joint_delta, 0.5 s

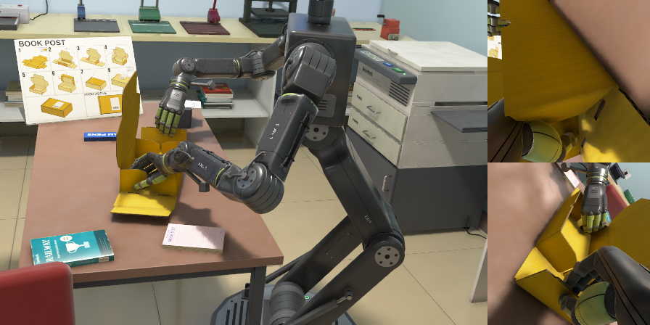R joints 33 50 -42 101 91 -63 -69, 437 -178 66, 21 11 -97, -6 99 10, 0, tips 16 43 121, 21 55 124, 4 56 124, -12 57 122, -28 56 109. L joints 22 45 -56 111 14 -33 -32, 474 130 17, 76 14 -63, -13 99 6, 0, tips 14 -44 122, 16 -57 125, 5 -55 124, -13 -50 121, -28 -54 109. Torso joints 432. Base. Camera 138 1577 762, 3 -91 -40, -100 -6 8

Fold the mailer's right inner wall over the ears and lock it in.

R559483481549451454603500t503524488i499487495m500493498r500495498l500500500 L472489511479455526504500t506472484i504519492m500507496r500502499l500500500 B500500500
